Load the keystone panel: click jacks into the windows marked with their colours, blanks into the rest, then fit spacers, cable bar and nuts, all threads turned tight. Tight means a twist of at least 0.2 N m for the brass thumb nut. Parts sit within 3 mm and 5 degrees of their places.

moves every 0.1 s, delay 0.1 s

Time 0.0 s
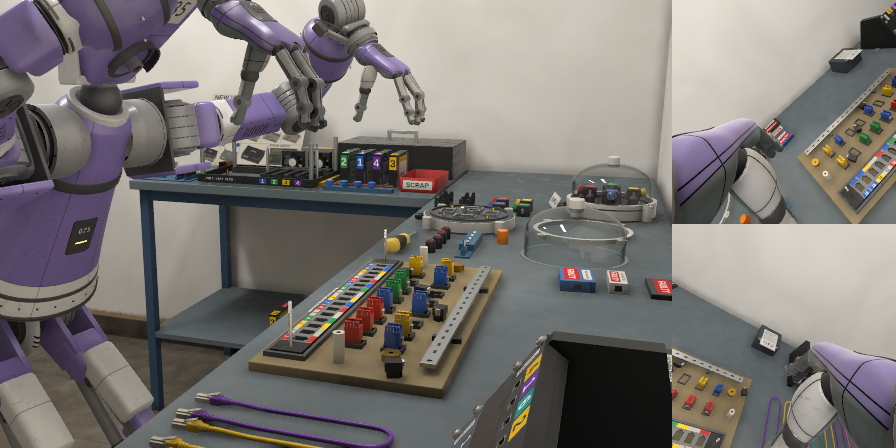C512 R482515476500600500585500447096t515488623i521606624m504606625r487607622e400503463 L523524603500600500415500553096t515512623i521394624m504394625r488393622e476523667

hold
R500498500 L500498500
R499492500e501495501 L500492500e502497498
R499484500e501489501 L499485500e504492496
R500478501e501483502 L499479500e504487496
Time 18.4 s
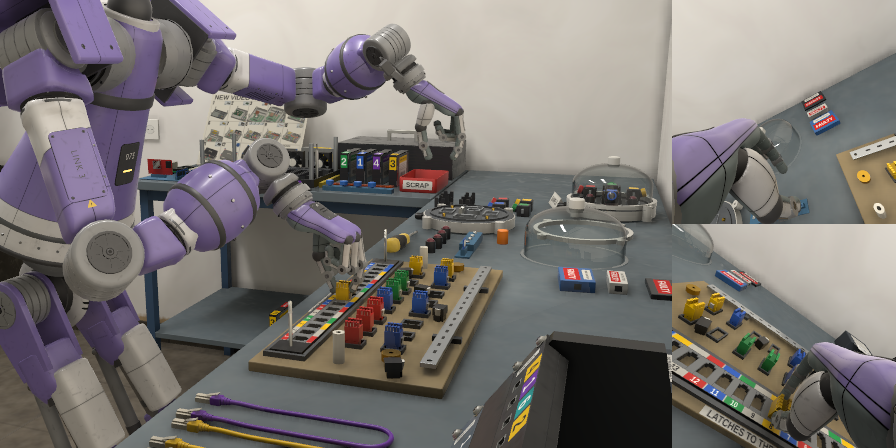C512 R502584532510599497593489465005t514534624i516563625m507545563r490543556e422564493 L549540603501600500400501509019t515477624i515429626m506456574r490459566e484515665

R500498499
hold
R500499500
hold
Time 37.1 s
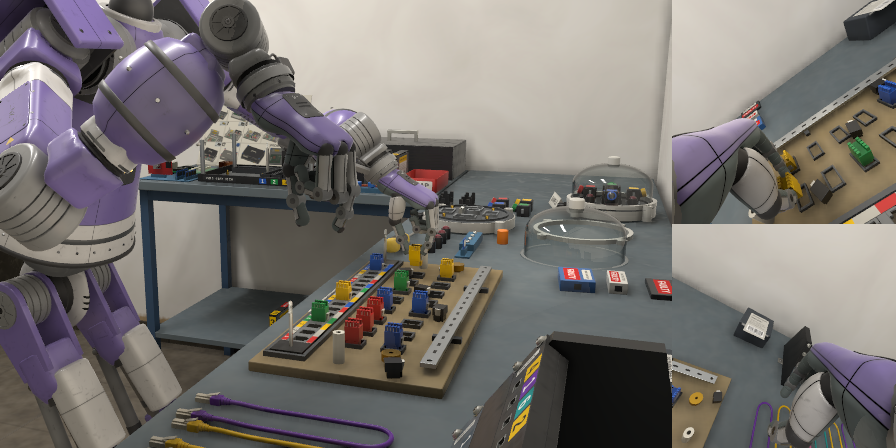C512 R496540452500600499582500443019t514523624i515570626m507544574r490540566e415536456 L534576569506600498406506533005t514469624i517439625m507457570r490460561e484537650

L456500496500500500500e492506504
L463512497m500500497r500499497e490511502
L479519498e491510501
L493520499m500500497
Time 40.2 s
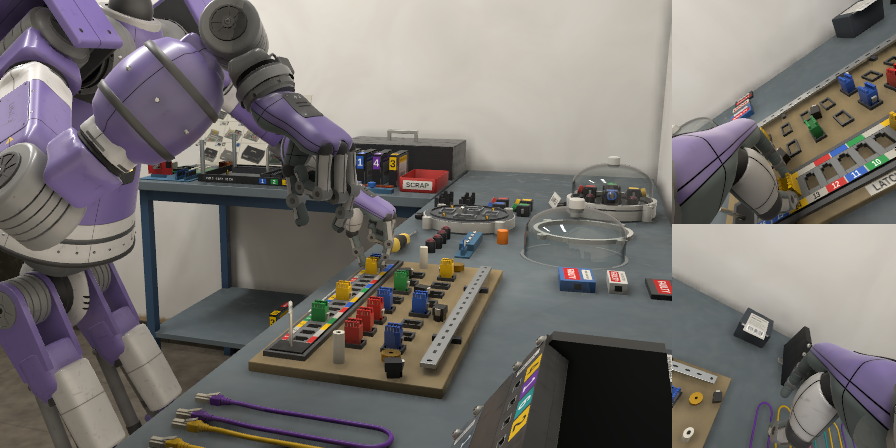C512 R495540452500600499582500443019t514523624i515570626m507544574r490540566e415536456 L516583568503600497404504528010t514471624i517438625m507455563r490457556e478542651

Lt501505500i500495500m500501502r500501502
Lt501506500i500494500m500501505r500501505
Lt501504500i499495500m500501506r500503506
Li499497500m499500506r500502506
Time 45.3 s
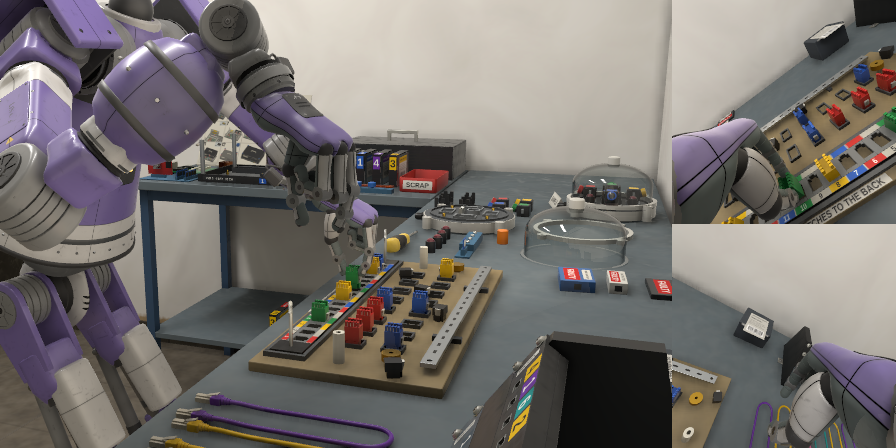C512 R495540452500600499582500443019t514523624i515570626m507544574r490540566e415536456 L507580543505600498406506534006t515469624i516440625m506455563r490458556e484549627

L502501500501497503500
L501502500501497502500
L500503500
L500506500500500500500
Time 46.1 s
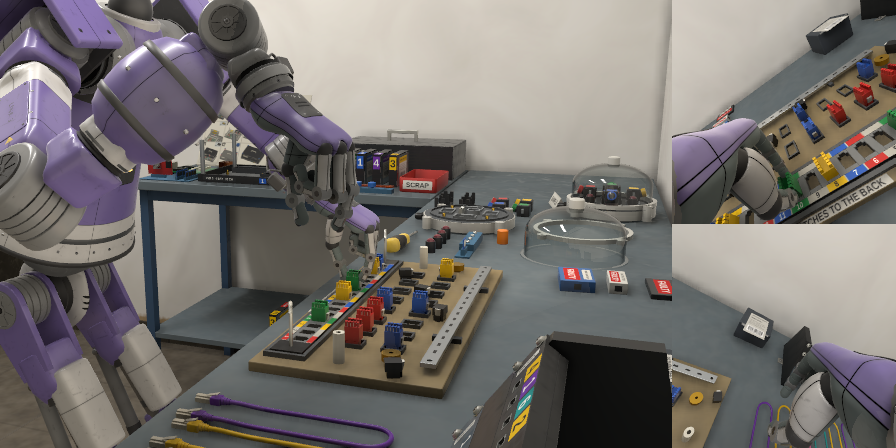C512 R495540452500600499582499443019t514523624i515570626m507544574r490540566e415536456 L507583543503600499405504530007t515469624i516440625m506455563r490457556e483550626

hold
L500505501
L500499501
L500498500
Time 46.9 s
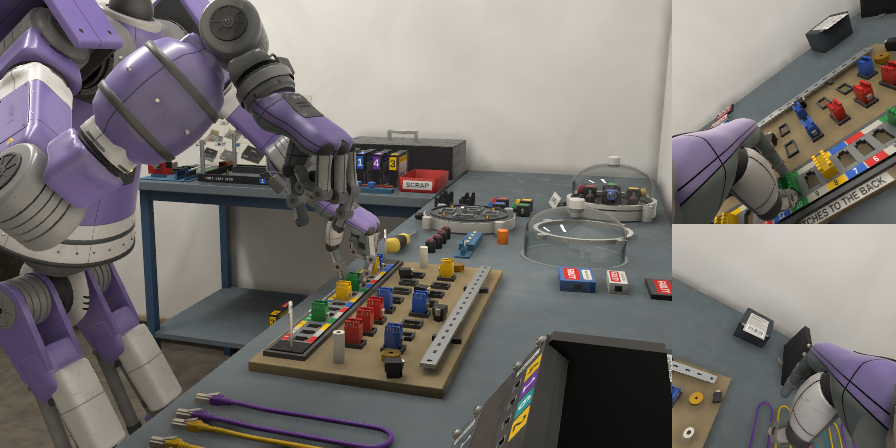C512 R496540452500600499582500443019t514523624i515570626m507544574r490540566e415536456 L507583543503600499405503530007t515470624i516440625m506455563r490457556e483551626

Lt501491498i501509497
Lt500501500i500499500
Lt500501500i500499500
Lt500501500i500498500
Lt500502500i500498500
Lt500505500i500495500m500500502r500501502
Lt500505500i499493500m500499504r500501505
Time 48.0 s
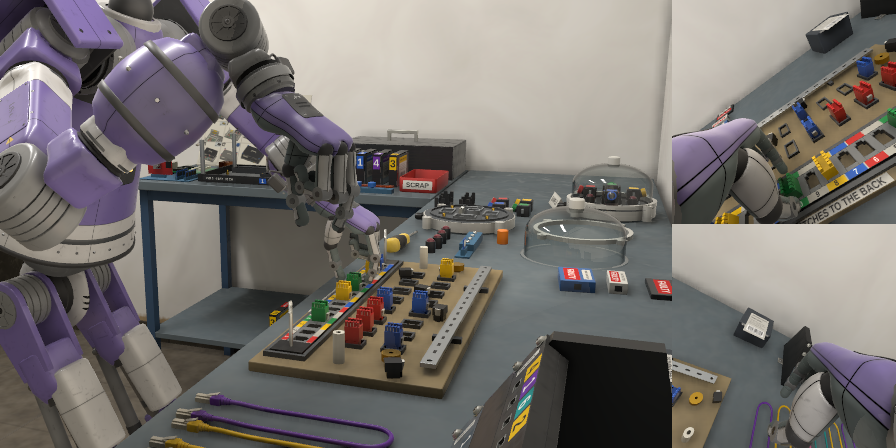C512 R495540452500600499582500443019t514523624i515570626m507544574r490540566e415536456 L507583543503600499405503530019t514477624i515430625m507456570r490460562e483550626

L505473495t501498500i500501500r500500502e512490491
L515476483t501493499i501507499m500499500
L527485471500501499500t499503501i499497501m500499501r500500501
L535493462
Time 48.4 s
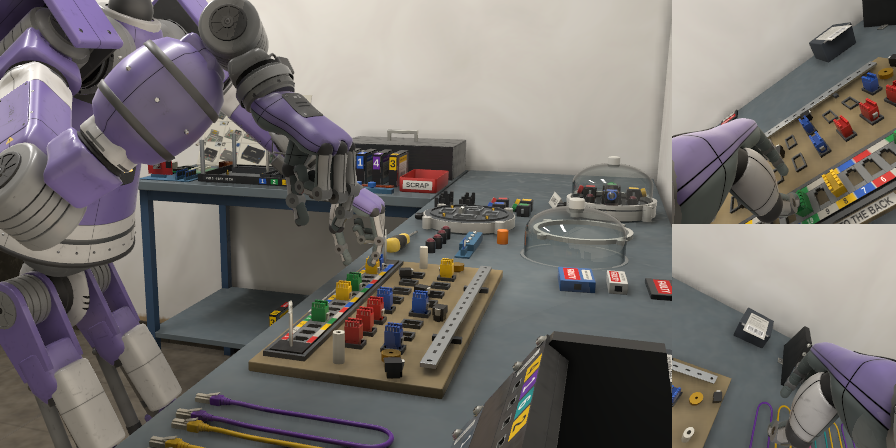C512 R495540452500600499582500443019t514523624i515570626m507544574r490540566e415536456 L510574540503600499405503530012t515472624i516434625m507457574r490460565e487547621

L538499459499501499500t499504501
L536504461i500499500e508489466
L530508468499501498500e505490472
L518511480
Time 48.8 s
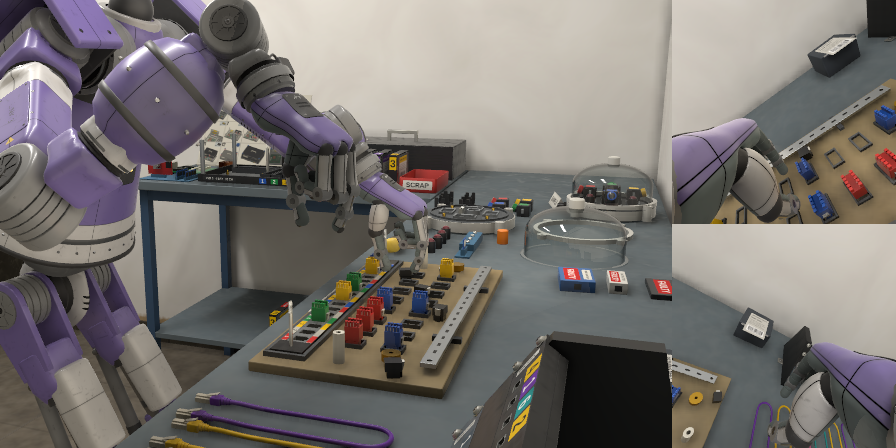C512 R495540452500600499582500443019t514523624i515570626m507544574r490540566e415536456 L526573523504600499405504532016t515475625i515431626m507456574r490460566e491543606

L507511492
L501508499
hold
hold
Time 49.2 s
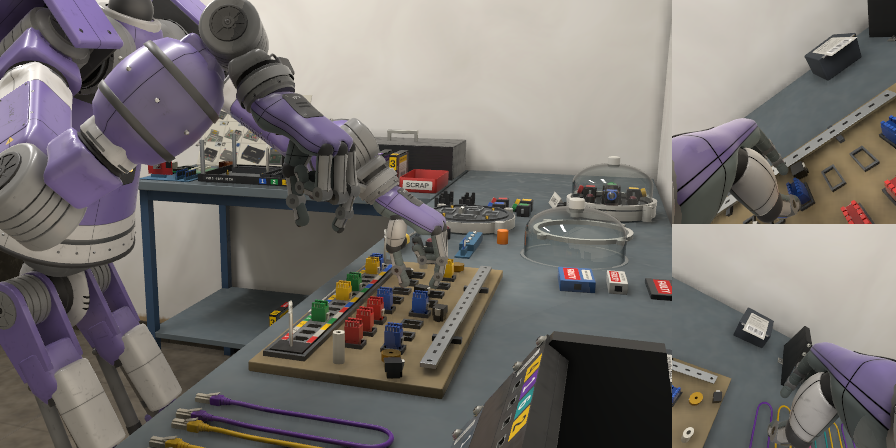C512 R495540452500600499582500443019t514523624i515570626m507544574r490540566e415536456 L531577518505600498406506532016t515475625i515432626m507456574r490460566e491542601

hold
L501507500
L501513500
L500513500
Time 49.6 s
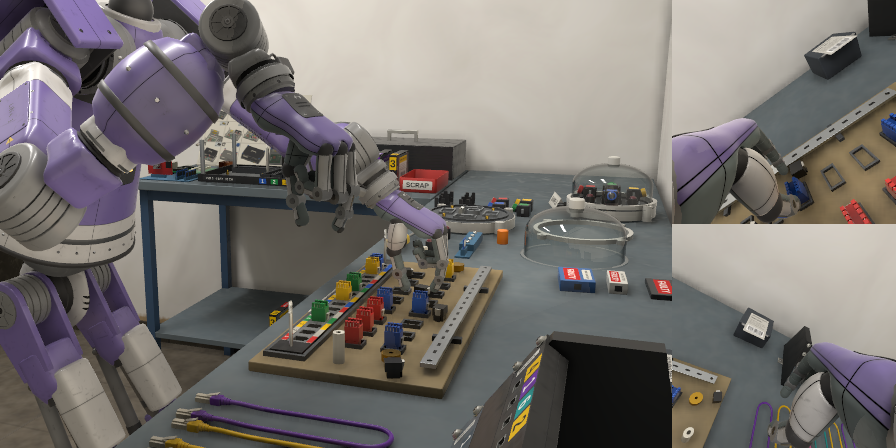C512 R495540452500600499582500443019t514523624i515570626m507544574r490540566e415536456 L531579518506600498406506532016t515475625i515432626m507456574r490460566e491543601

L500510500t501496500i500504500
L500505500t500494500i500506500
Lt500494500i500506500
L500500500t500495500i500507500
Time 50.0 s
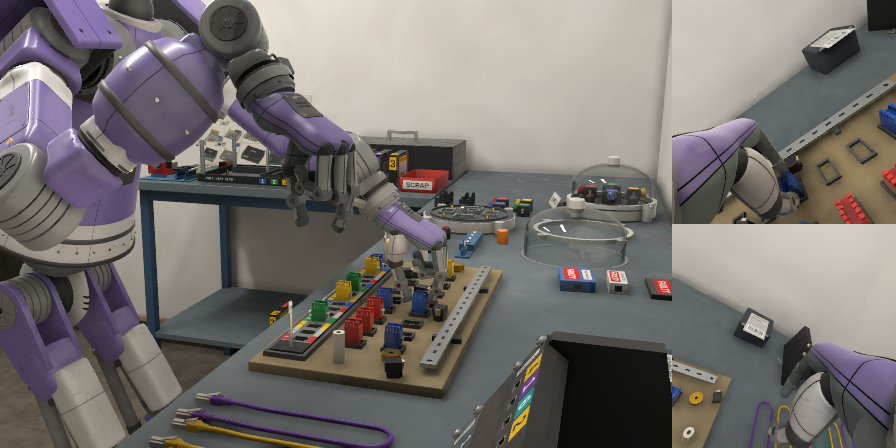C512 R495540452500600499582500443019t514523624i515570626m507544574r490540566e415536456 L531583518506600498406506532010t515471625i515436626m507456574r490460566e490544601

Lt500499499i500503499
Lt501487496i502515495m500500498r500500499
Lt503474490i505526489m500500497r500500497
Lt504465484i506532483
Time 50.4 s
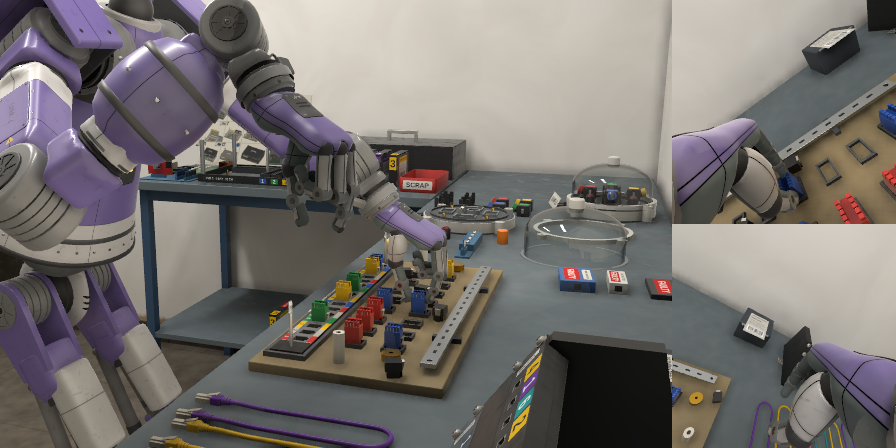C512 R495540452500600499582500443019t514523624i515570626m507544574r490540566e415536456 L531583518506600498406506532007t515470624i515439625m507456574r490460565e489544601

L500497500m500500497r500500497
L500484500t504466485i506532484m500500497r500500497
L499470502m500500497
L491472513m500500497r500500497
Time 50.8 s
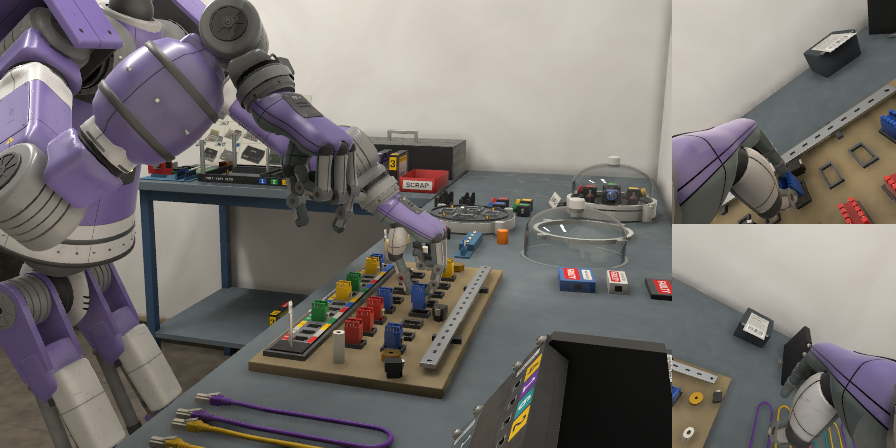C512 R496540452500600499582500443019t514523624i515570626m507544574r490540566e415536456 L531578518506600498406506532006t514469624i517439625m507456570r490460561e490543601

L481483526e503500525
L473492538m500500497r500499497e499505537
L469498545e493508543
L468500547t505466485m500500497r500499498e490508545
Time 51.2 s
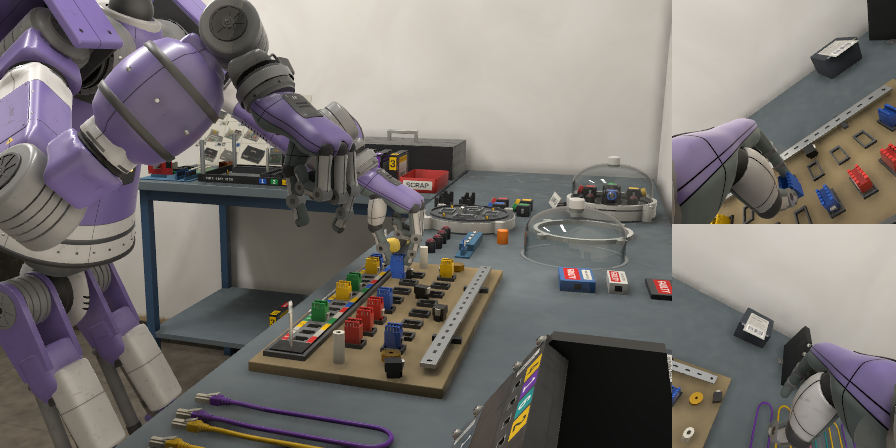C512 R496540452500600500582500443019t514523624i515570626m507544574r490540566e415536456 L522571531506600498406506532006t514468624i517439625m507456566r490459558e491543611

L470502544e489505543
L476509534t506466485m500499497r500499499
L483515524
L491519512
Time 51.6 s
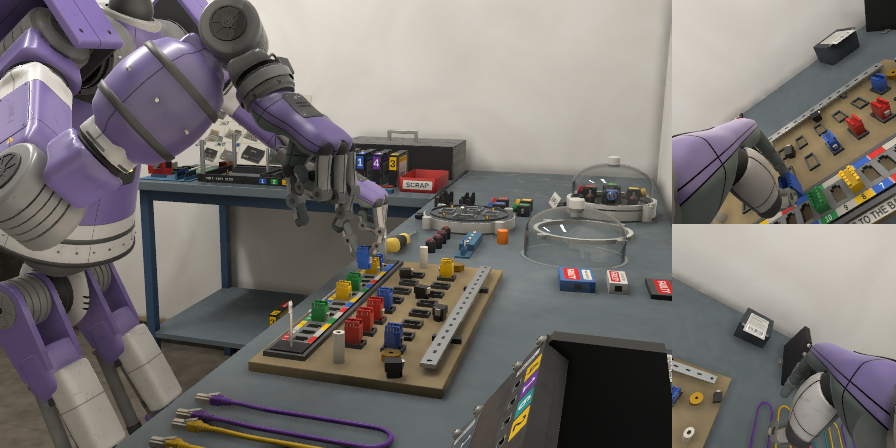C512 R495540452500600500582500443019t514523624i515570626m507544574r490540566e415536456 L510573547506600497406507532006t515468624i517439625m507455563r490458557e486546629

L497520504r499499499
L500512501
L500504500
hold
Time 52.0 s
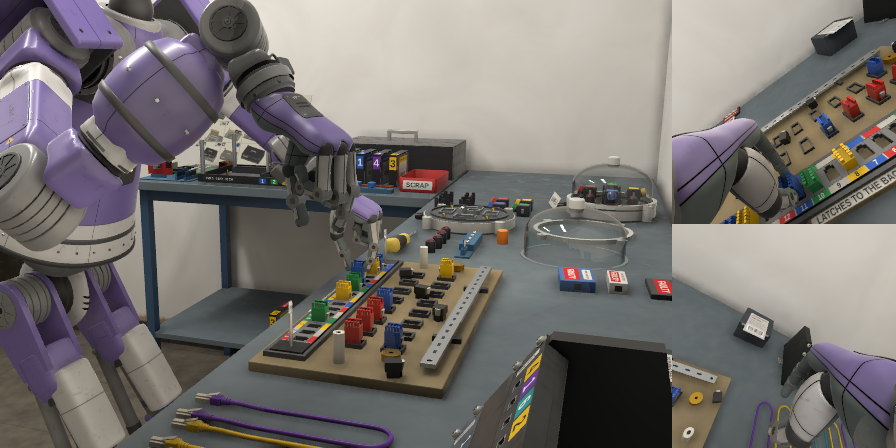C512 R495540452500600499582500443019t514523624i515570626m507544574r490540566e415536456 L509580550506600498406506532006t515468624i517439625m507455562r489457556e483548633

hold
L500501500500497501500
L501502500500495502500
L501503500501496501500
L500504500
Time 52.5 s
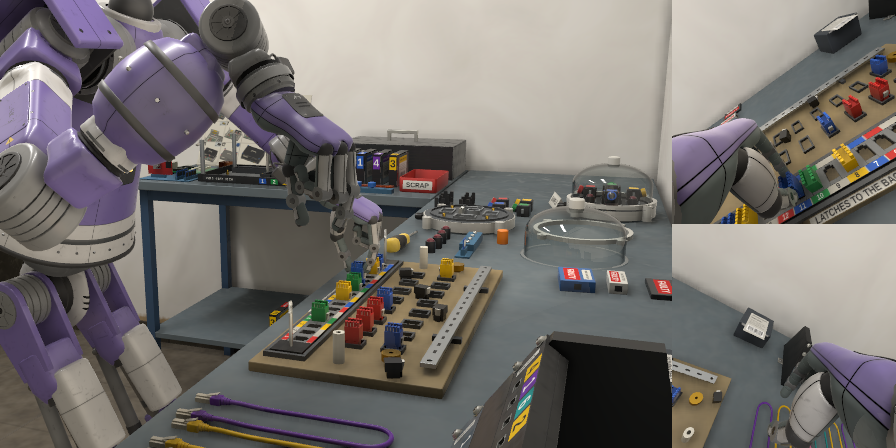C512 R495540452500600499582500443019t514523624i515570626m507544574r490540566e415536456 L509580550504600498404505529006t515468624i517439625m507455562r489457556e483549632

L500506500
L500508500
L500512501
L500517501
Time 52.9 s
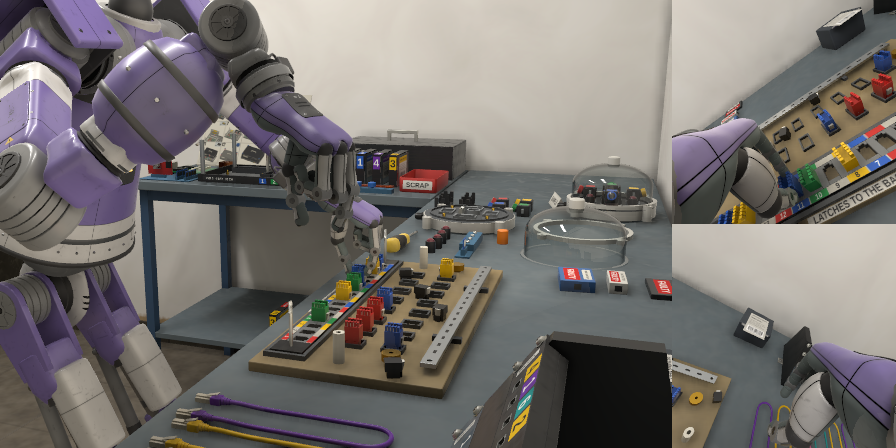C512 R495540452500600499582500443019t514523624i515570626m507544574r490540566e415536456 L509582550505600499404505527006t515468624i517439625m507455562r489457556e482549632

L500516501t504467485i505533483
L500511500500500501500
L500505501
L500500501
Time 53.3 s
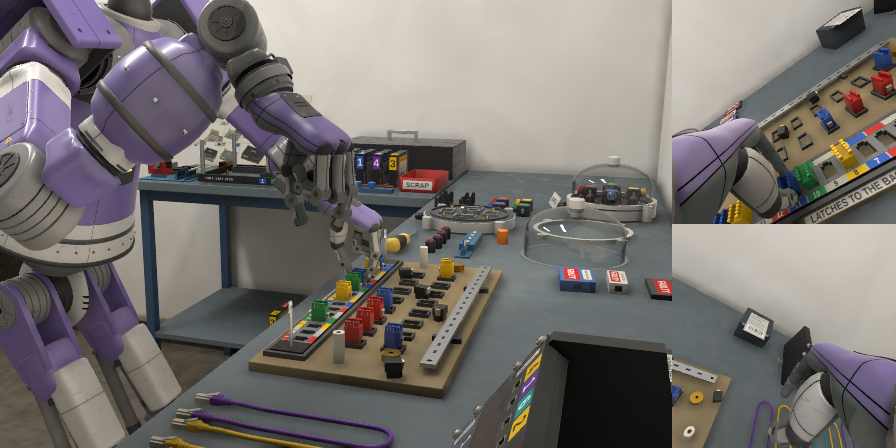C512 R495540453500600499582500443019t514523624i515570626m507544574r490540566e415536456 L509583550505600498404506527006t514469624i516440625m507455562r489457556e481550632

L500499500
hold
hold
hold
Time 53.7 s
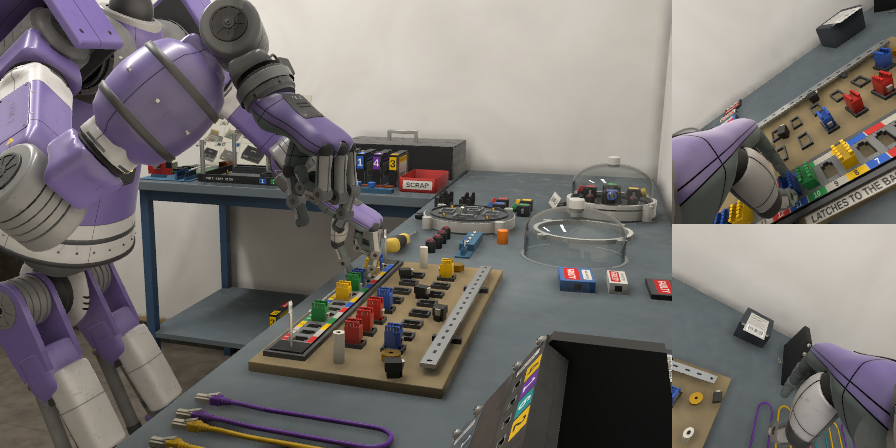C512 R496540452500600499582500443019t514523624i515570626m507544574r490540566e415536456 L509583550504600499404504527006t515468624i517439625m507455562r489457556e482550632

Lt503474490i504526489
Lt501491497i501509497
Lt500501500i501500500
Li501499500
Lt500501500i500499500
Lt500502500i500498500
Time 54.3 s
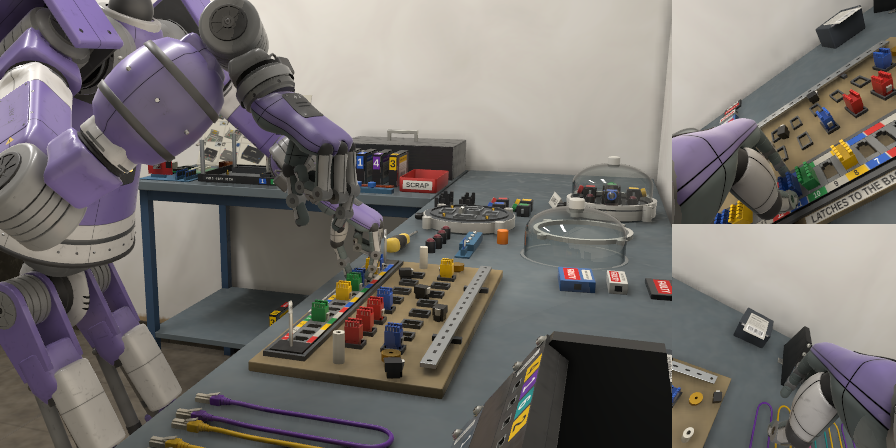C512 R495540452500600499582500443019t514523624i515570626m507544574r490540566e415536456 L509583550504600498404504527010t514471624i516437626m507455562r489457556e482550632

Lt500505500i500495500m500501502r500501502
Lt501507500i500492500m500501506r500501505
Lt501505500i499495500r501503506
Lm500500506r501502507
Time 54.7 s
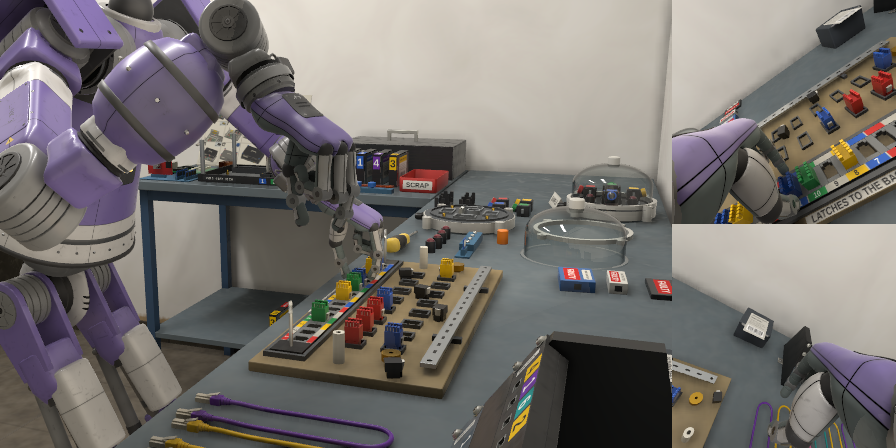C512 R495540452500600499582500443019t514523624i515570626m507544574r490540566e415536456 L509583550504600499404504527018t515476624i516431626m507456566r489458559e482550632

L500498500m499500506e503497500
L500486499r500500504e507494498
L501475496e510493492
L505477483500501500500t500499500m500500502e512494479
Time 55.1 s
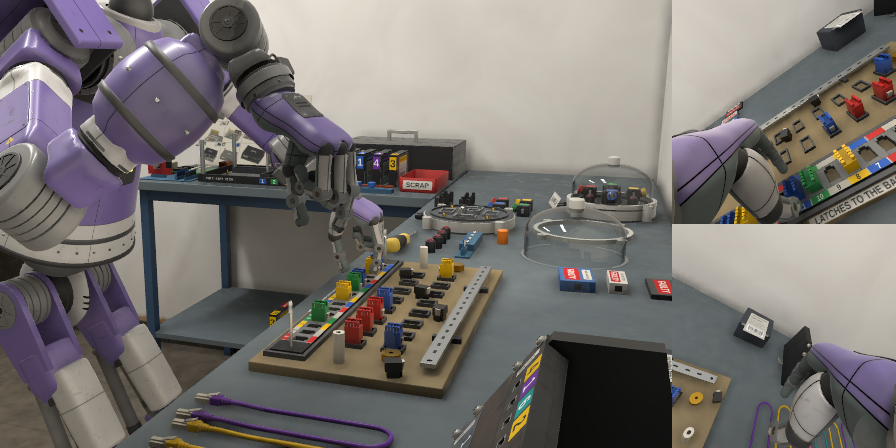C512 R495540452500600499582500443019t514523624i515570626m507544574r490540566e415536456 L509579549504600498404505527020t515478624i515430626m506456573r490460565e483549632

L510484468500502500500
L514492458500503499500
L516498454500503499500
L514504457500503499500
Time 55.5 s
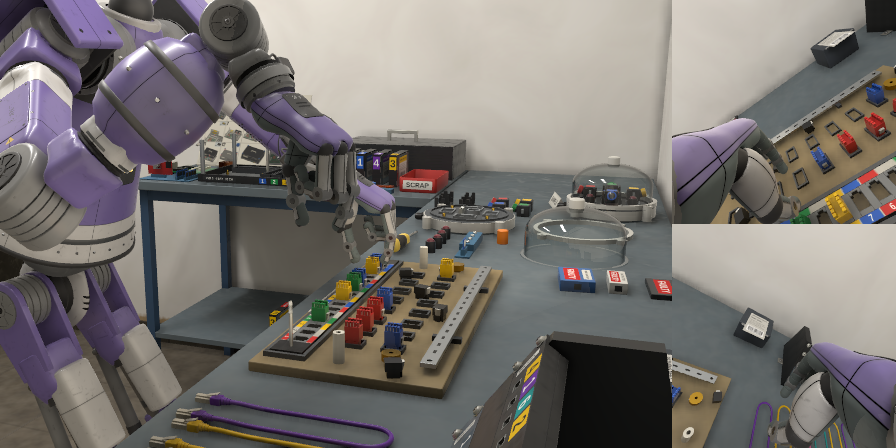C512 R496540452500600499582500443019t514523624i515570626m507544574r490540566e415536456 L514573535505600498405505531019t515477624i515430626m506456574r490460566e488547619

L511509465
L507511479
L502510494
L500507500
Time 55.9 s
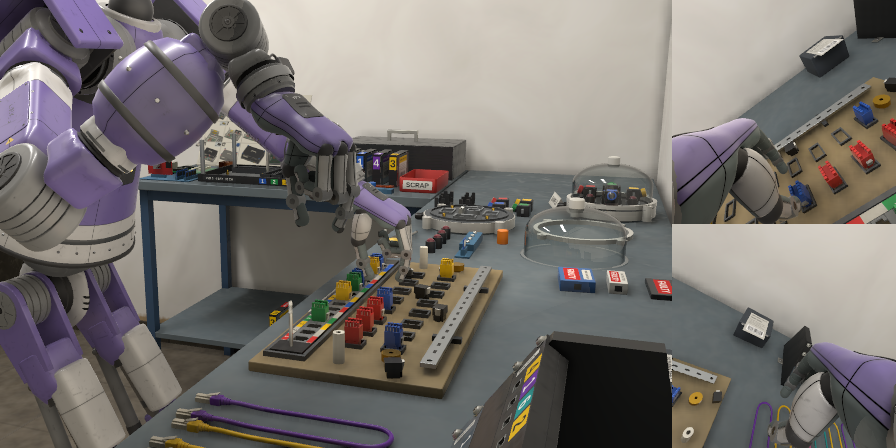C512 R495540452500600499582500443019t514523624i515570626m507544574r490540566e415536456 L518576522505600499406505533019t515477624i515430626m506456574r490460566e489546605

L500503501
L500501500500501500500
L500500500
hold
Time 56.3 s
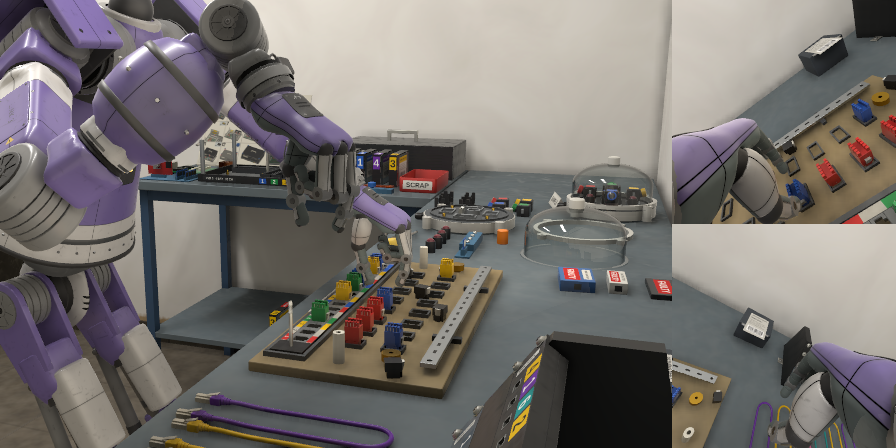C512 R495540452500600499582500443019t514523624i515570626m507544574r490540566e415536456 L518578522505600498406506533019t515477624i515430626m506456574r490460566e488547606

L500501501
L500506501e501500503
L501512500499501500500e499501504
L501512500
L500510501t500498500i500504499
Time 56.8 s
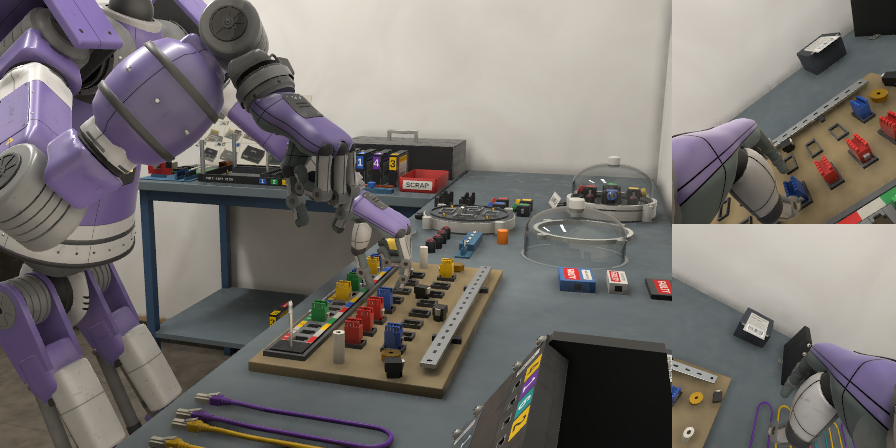C512 R495540452500600499582500443019t514523624i515570626m507544574r490540566e415536456 L518580522505600498406506534019t515477624i515430626m506456574r490460566e488547607

Lt500496500i500506499
L500501500i500505500
Lt500496500i500503500
Lt500497500i500504500
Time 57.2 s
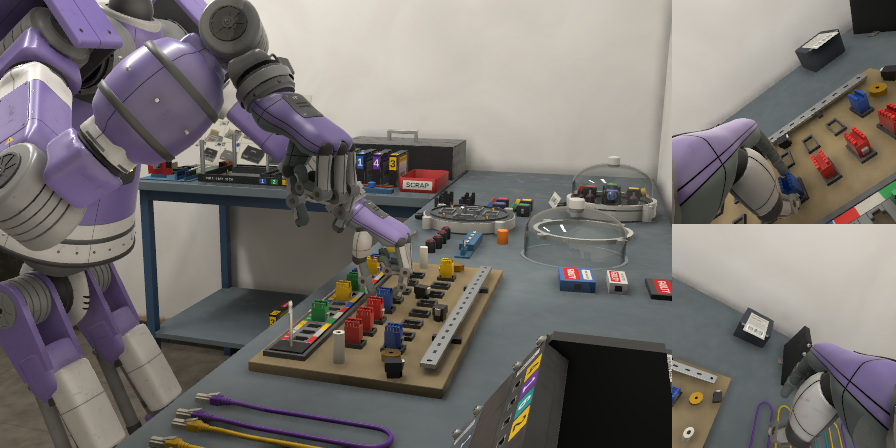C512 R495540452500600499582500443019t514523624i515570626m507544574r490540566e415536456 L518583523505600497406506534013t515473624i516434625m506456574r490460566e487548608

Lt500497500i500505500
Lt500496500
Lt500496499i500505499
Lt501483494i502517493m500500498r500500498
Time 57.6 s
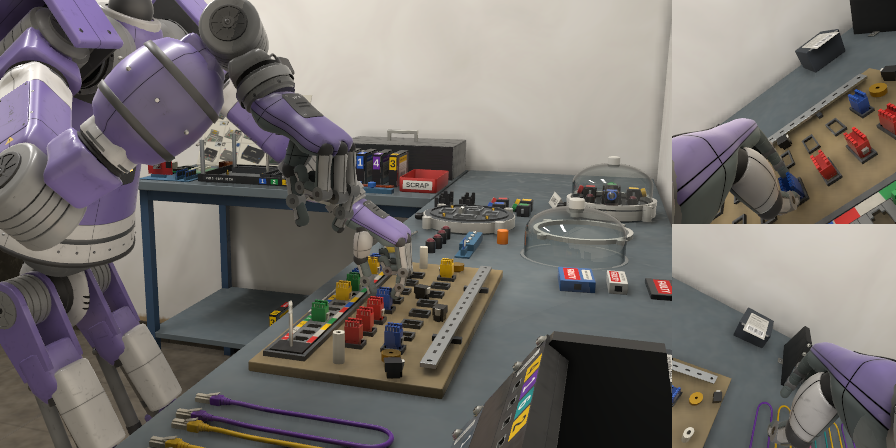C512 R495540452500600499582500443019t514523624i515570626m507544574r490540566e415536456 L518583523505600497406506534009t515471624i516437626m506456574r490460566e487548608

Lt503471488i505528486m500500497r500500497
L500498500t503467485i506531484m500500497
L500484500m500500497r500500497
L500471501500502500500t504467486m500500497r500500497
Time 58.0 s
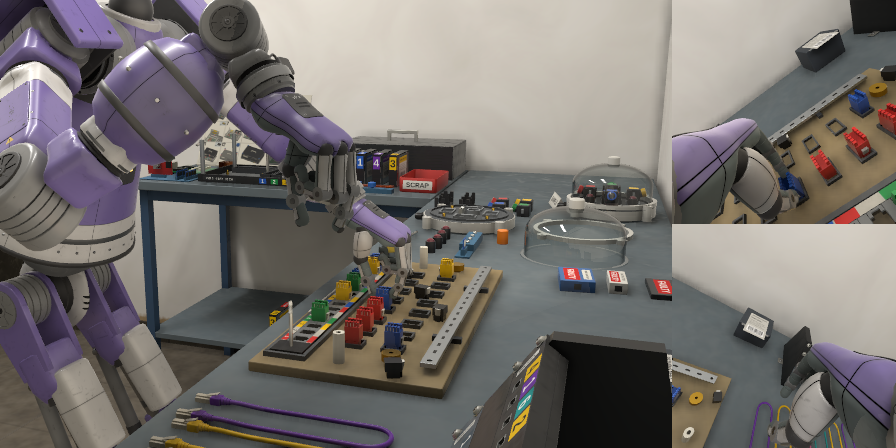C512 R495540452500600499582500443019t514523624i515570626m507544574r490540566e415536456 L518582523505600497406506534006t515469624i517440625m506456572r490460563e487548608

L500473506500510500500m500500497
L501483512501519500500m500500497r500500497
L502490518500526500500e510486538
L501497521500531500500t505467485m500500497r500499497
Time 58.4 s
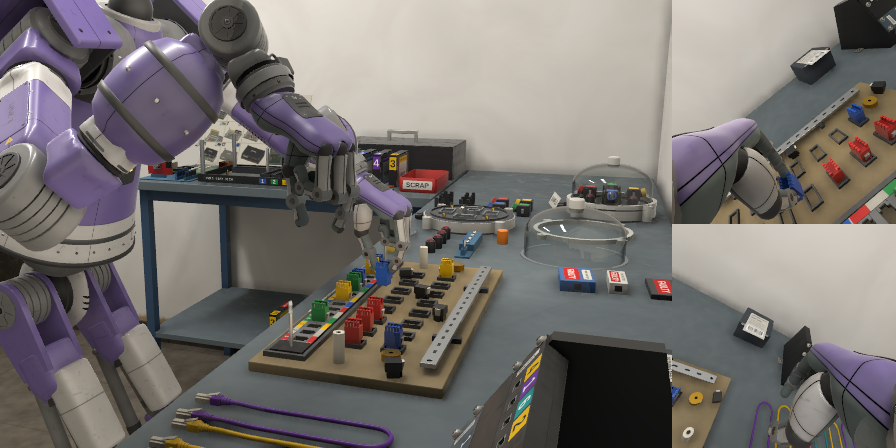C512 R495540452500600500582500443019t514523624i515570626m507544574r490540566e415536456 L518572525505600497412506548006t514469624i517440625m506456568r490460560e491544612

L501500523500536501500
L501500525500539501500i505530485m500500497r500499498
L502501528500543501500
L502501529500544501500
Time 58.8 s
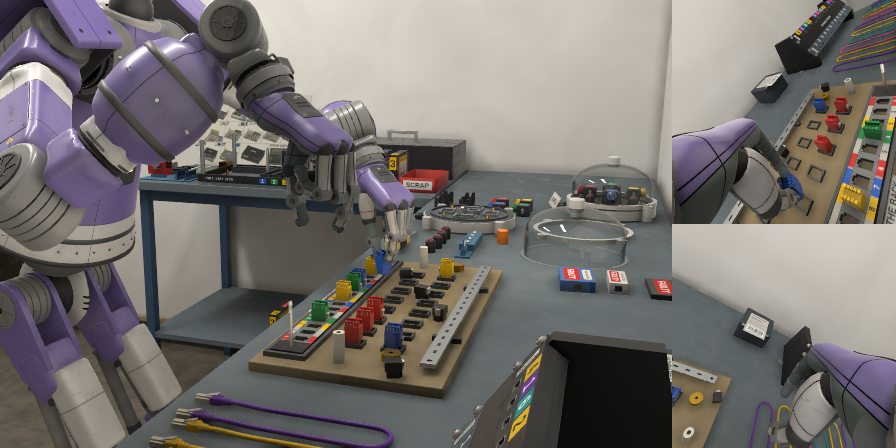C512 R495540452500600500582500443019t514523624i515570626m507544574r490540566e415536456 L518571535503600496449505586006t514469624i516440625m506456565r490459557e493536631

L502499528499544501500t506468486m500499498r500498499e505476520
L502500528499544501500
L503500528500545501500
L502500530500548501500
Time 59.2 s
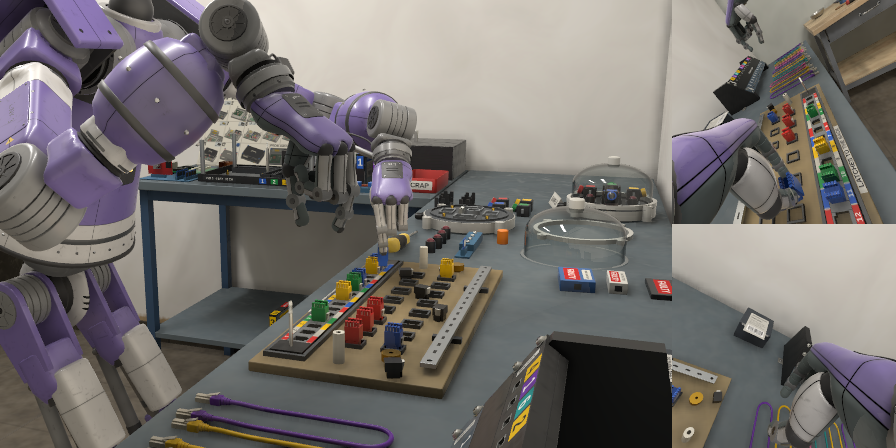C512 R495540452500600499582500443019t514523624i515570626m507544574r490540566e415536456 L519571547500600495512505599007t515469624i516440625m506455563r490457556e495527641

L501500529500548501500
L501500529500548500500
L500500529501547500500e512488477
L500500529501546501500e512486478
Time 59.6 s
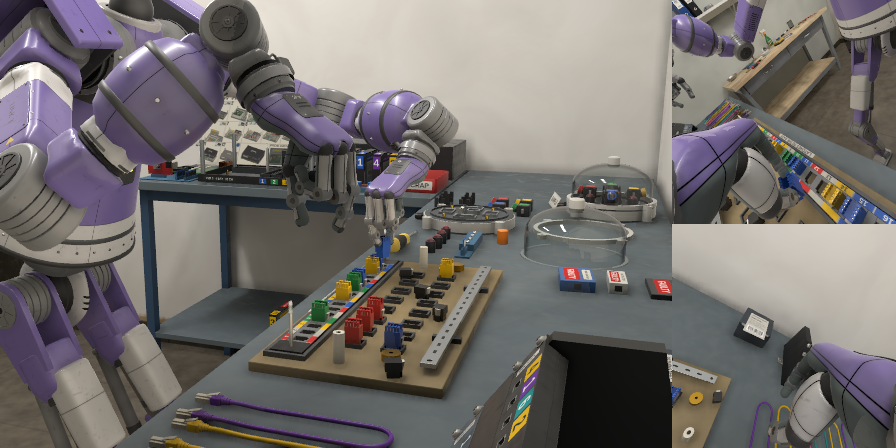C512 R496540452500600499582500443019t514523624i515570626m507544574r490540566e415536456 L520571560497600495574506567007t516469624i516440625m506455562r490457556e498525634

L501500526502542501500e509488480
L501501525502540500500e509483485
L501500523501537500500e509475490
L501501520501532500500e508475493
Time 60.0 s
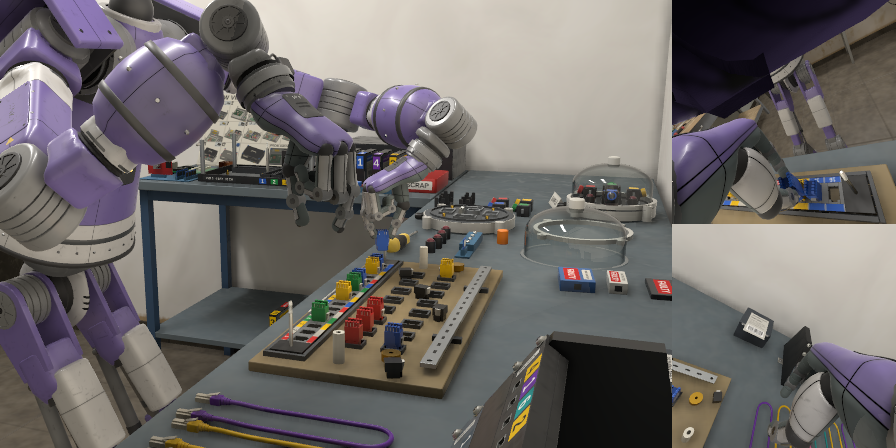C512 R496540452500600499582500443019t514523624i515570626m507544574r490540566e415536456 L520571572495600499600505508007t516469624i516440625m506455562r490457556e503518627

L501506517501527500500e506481494
L500514512501519500500e503491494
L500518507501510499500e502497494
L500519503501504499500e500502494
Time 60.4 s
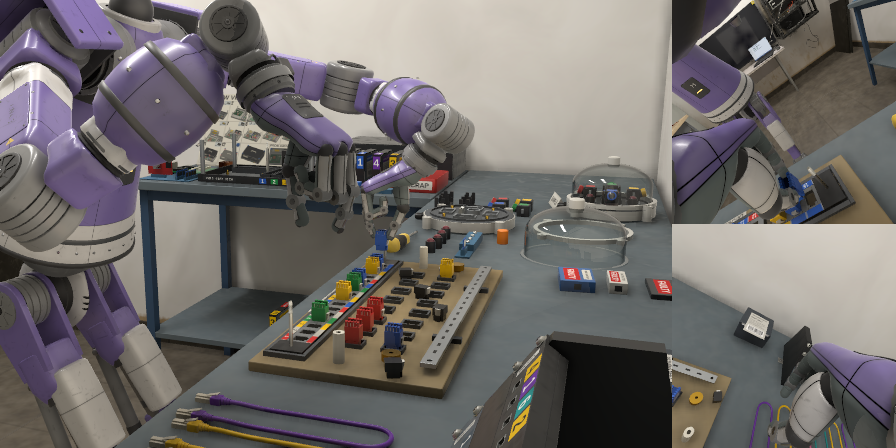C512 R495540452500600499582500443019t514523624i515570626m507544574r490540566e415536456 L520574580494600501595506469007t516469624i516440625m506455562r490457556e505511624

L500514500e500504496
L500505499500500500500
hold
hold
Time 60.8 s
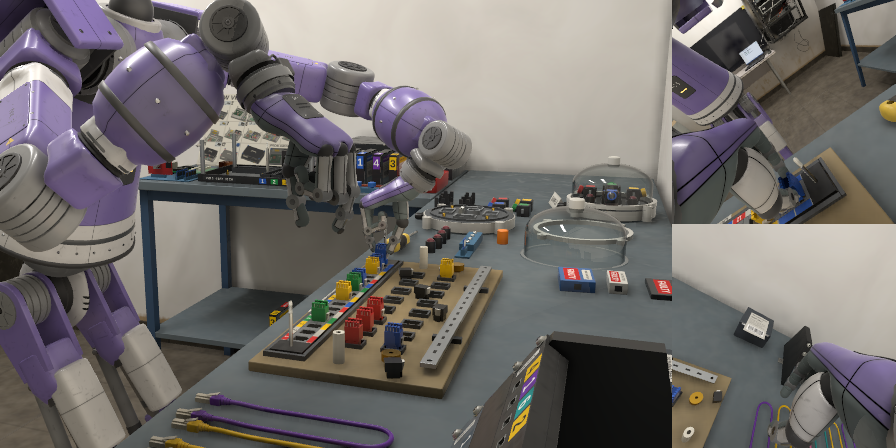C512 R495541452500600500582500443019t514523624i515570626m507544574r490540566e415536456 L520580580495600502594506465007t516469624i516440625m506455562r490457556e505511622

L499501500499498498500
L498502500499497497500
L499502500
L500503500500499499500
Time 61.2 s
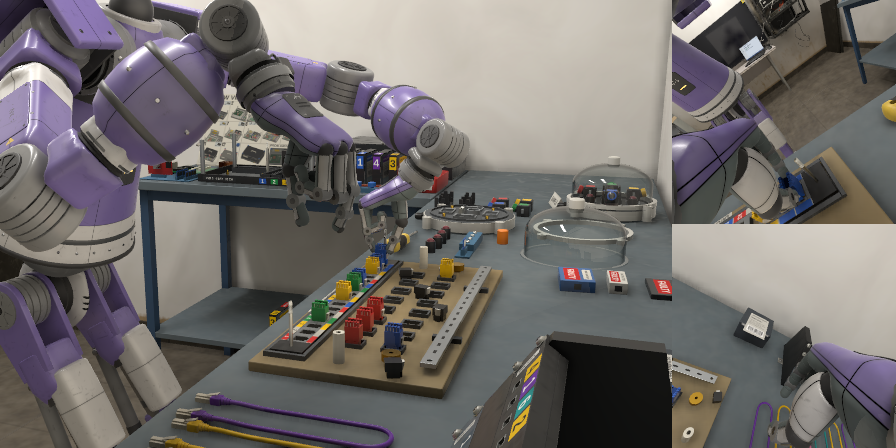C512 R496540452500600499582500443019t514523624i515570626m507544574r490540566e415536456 L520580580497600501594503467007t516469624i516440625m506455562r490457556e505511624

L500506500
L500508500
L500512500
L500515500
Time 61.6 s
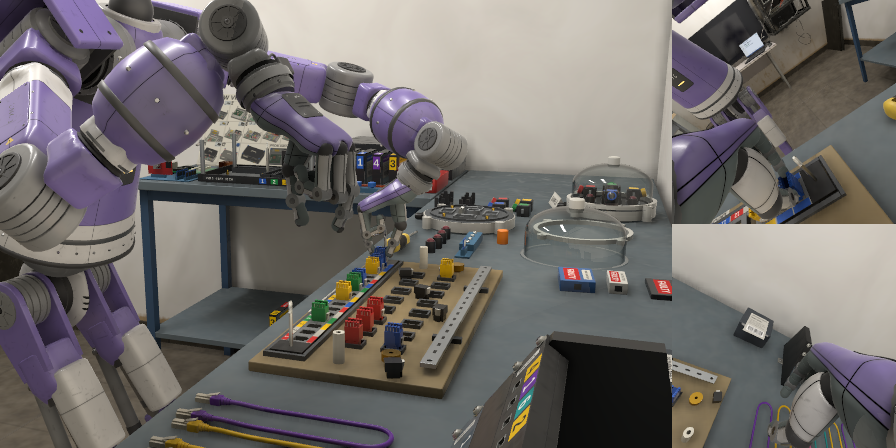C512 R495540452500600499582500443019t514523624i515570626m507544574r490540566e415536456 L520582580498600501595502468006t516469624i516440625m506455562r490457556e505512624

L501514501
Lt503468486
L500504501
L500498501
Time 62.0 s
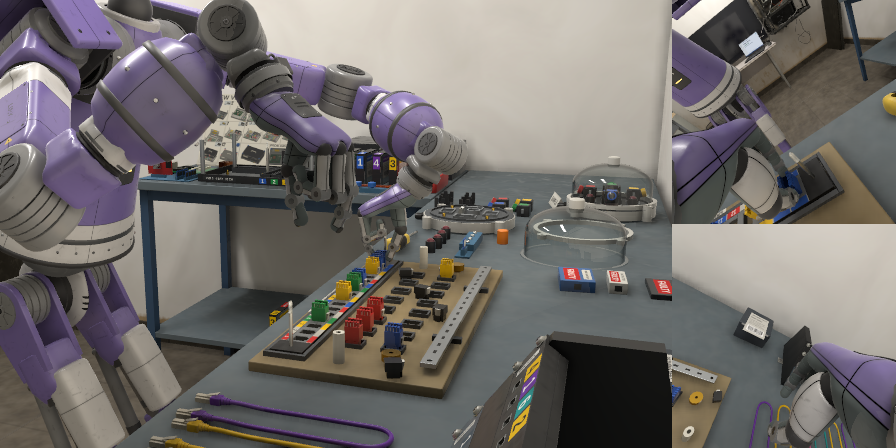C512 R495540452500600499582500443019t514523624i515570626m507544574r490540566e415536456 L520583580498600501595502468006t516468624i516439625m506455562r490457556e505513624

L500497500
L500498500
hold
hold
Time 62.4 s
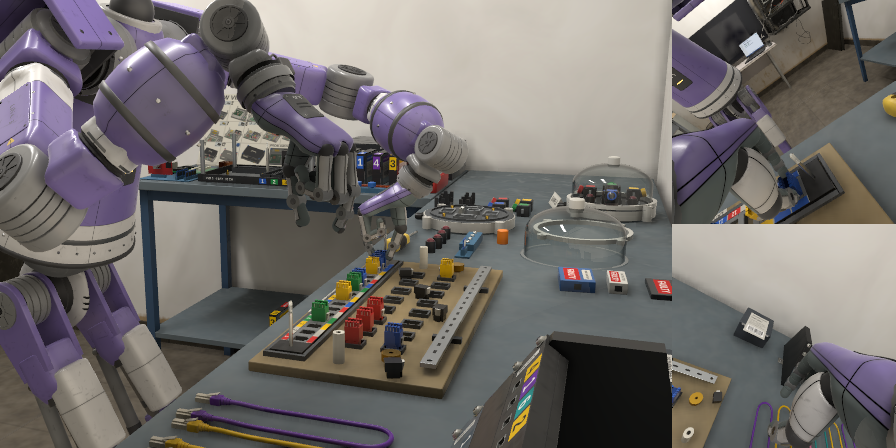C512 R496540452500600499582500443019t514523624i515570626m507544574r490540566e415536456 L520583580498600501595502468006t515469624i516439625m506455562r490457556e505513624

R505506506500499500500 Lt503475491i505524490
R510514513500497499500 L500497500t501491498i501509498
R513520518500495499500 L500487500t500501500i500499500
R515522522499494499500 L500475500500498500500i500499500
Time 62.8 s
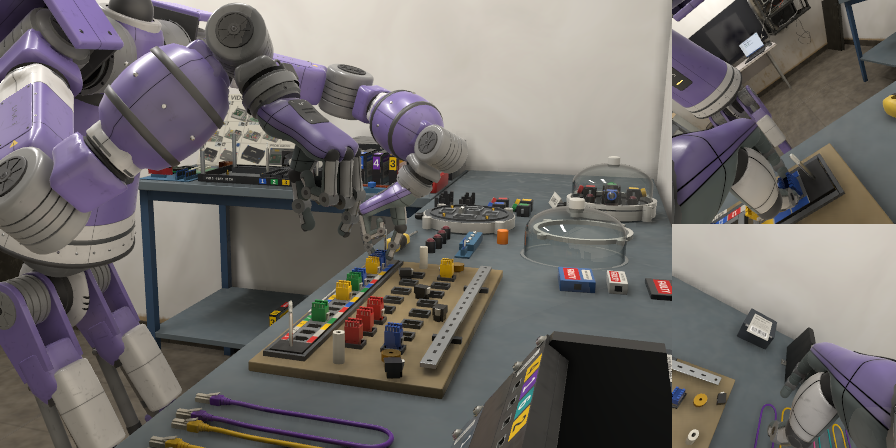C512 R498543455501600499583499445019t514523624i515570626m507544574r490540566e416537457 L520583580498600501595502468007t515469624i515439625m506455562r490457556e505513624

R519527526499494499500 L503466503500489500500t500501499i500498499e501482512
R522531529499493498500 L506462506500480500500t500505500i500495500m500500502r500501502e499481518
R523534532499492498500 L509459507500472500500t500507500i500493500m500501507r500501505e496482524
R524537534500491498500 L510456508500467500500t500506501i500494501m500501505r500501505e494482528
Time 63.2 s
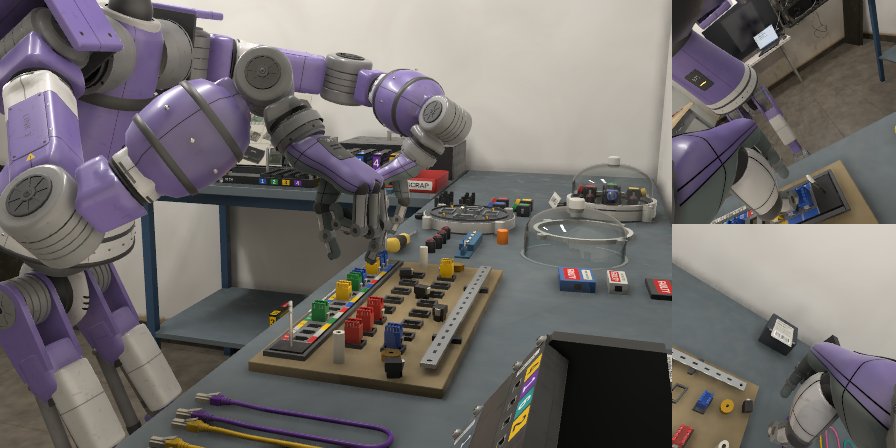C512 R506554466503600498588497453019t514523624i515570626m507544574r490540566e419543463 L521569581499600501599502483011t515471624i515436625m506455562r490457556e505506630

R523536531500492498500 L511457509500464500500m500501507r500501505e492483529
R521536528499493498500 L512457510499459500500i500498500m500501505r500501505e488484534
R515531520499495499500 L513463511499457500500m500500505r500501504e485486535
R508525512500497499500 L514470511500455500500r500501503e483489534
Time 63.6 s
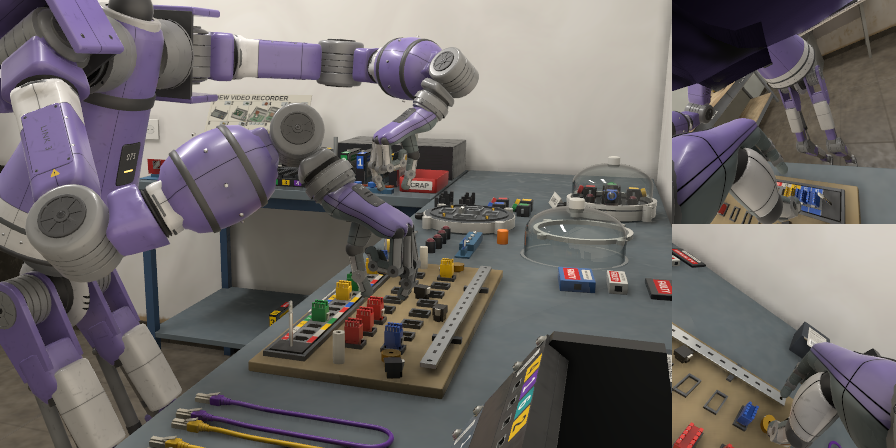C512 R516570479505600498593495464019t514523624i515570626m507544574r490540566e423550471 L526549585499600500592501538019t515477625i515430625m506457571r490459563e501498643

R503513505 L514480511500453500500m500500502e479492536
R500505501 L514490512500451500500e476496537
L515497512500450500500e473498535
L515500512500450500500e472498532
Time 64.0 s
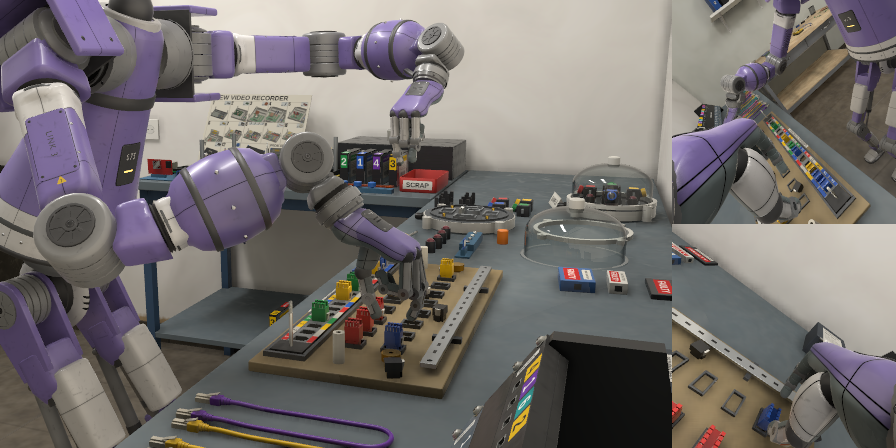C512 R518577483506600498594494467019t514523624i515570626m507544574r490540566e422552474 L532540590500600499545501589019t515477625i515430625m506457574r490460566e492495658

L515500512500449500500e473497528
L514502512500451500500e479498521
L515500511500452500500
L514501511500453500500
